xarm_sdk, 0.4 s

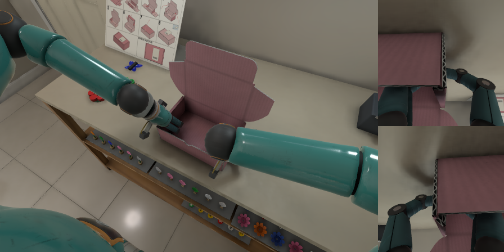R 505 -110 776, 43 -2 -90, 6 100 0, 8, tips 0 -11 126, 12 15 129, -12 14 130. L 517 114 778, 44 -6 -90, 14 99 1, 4, tips 0 13 129, 12 -10 130, -12 -8 130. Base. Camera 206 -155 1320, 49 31 -81, 48 -87 -4
right.set_servo_cartesian([505.4, -109.7, 775.9, 179.9, 25.7, 176.7])
right.set_gripper_position(56)
right.move_thumb(0.0, -10.8, 125.8)
right.move_index(11.5, 15.0, 128.7)
right.move_middle(-11.5, 14.1, 130.3)
left.set_servo_cartesian([516.9, 113.7, 777.9, 179.6, 26.1, 171.7])
left.set_gripper_position(30)
left.move_thumb(0.0, 12.9, 128.7)
left.move_index(11.5, -9.6, 130.0)
left.move_middle(-11.5, -7.7, 130.2)
base.move(0.0, 0.0, 0.0)

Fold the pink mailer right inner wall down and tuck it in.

right.set_servo_cartesian([506.1, -111.0, 774.1, 179.9, 25.7, 176.5])
right.set_gripper_position(3)
right.move_thumb(0.0, -2.9, 122.0)
right.move_index(11.5, 7.2, 124.7)
right.move_middle(-11.5, -0.9, 122.2)
left.set_servo_cartesian([517.2, 114.7, 777.5, 179.4, 26.1, 171.7])
left.set_gripper_position(60)
left.move_thumb(0.0, 16.1, 128.8)
left.move_index(11.5, -12.8, 130.0)
left.move_middle(-11.5, -10.8, 130.3)
